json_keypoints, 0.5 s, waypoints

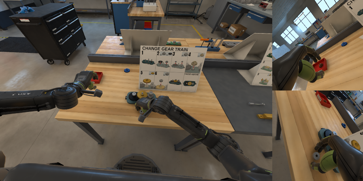R 397 -6 15, 0 1 -100, 73 68 1, 38, tips 15 20 125, 23 74 125, 6 74 125, -10 40 66, -22 39 59. L 475 264 172, 50 4 -86, -86 -7 -50, 34, tips 15 -22 124, 23 -72 126, 6 -72 126, -10 -41 66, -21 -39 59. Base. Head 4 50. Camera 99 7 573, 64 4 -77, 7 -100 0
{"right": {"points": [396.6, -6.9, 135.3, 375.6, -25.8, 15.1, 418.4, 13.9, 15.5], "thumb": [15.1, 20.2, 124.7], "index": [23.4, 73.7, 125.5], "middle": [6.4, 73.5, 125.5], "ring": [-9.7, 40.5, 66.3], "little": [-21.6, 39.1, 59.3]}, "left": {"points": [414.6, 259.3, 276.2, 451.2, 262.1, 158.8, 498.1, 266.0, 186.1], "thumb": [15.0, -22.2, 124.4], "index": [23.4, -71.7, 125.8], "middle": [6.1, -71.5, 125.6], "ring": [-9.8, -40.6, 66.3], "little": [-21.5, -39.1, 59.4]}, "base": [0.0, 0.0, 0.000], "head": [0.071, 0.873]}

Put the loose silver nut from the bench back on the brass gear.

{"right": {"points": [397.6, -7.0, 135.1, 388.8, -14.7, 15.0, 407.5, 2.6, 15.2], "thumb": [15.6, 34.4, 123.0], "index": [23.5, 62.7, 125.1], "middle": [6.4, 62.5, 125.1], "ring": [-9.7, 40.5, 64.3], "little": [-21.1, 38.9, 59.1]}, "left": {"points": [414.4, 260.0, 276.3, 451.1, 262.7, 158.9, 497.9, 266.7, 186.2], "thumb": [15.0, -21.7, 124.4], "index": [24.3, -72.3, 125.7], "middle": [6.1, -72.3, 125.6], "ring": [-9.8, -40.6, 66.4], "little": [-20.9, -39.4, 58.5]}, "base": [-0.1, -0.1, 0.000]}
